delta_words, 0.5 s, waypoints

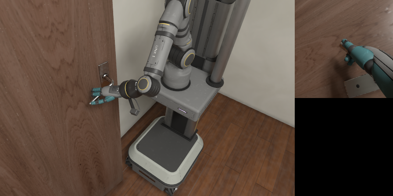R -135 630 600, -34 89 30, -93 -37 7, 0, tips 54 80 67, 19 67 88, 4 71 93. Camera 1583, 4 71 70, 100 -5 0

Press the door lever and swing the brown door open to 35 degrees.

R right 51 up 22 near 85 tipnear 12 cw 2 tipleft 7t500500500i500499500m500500500
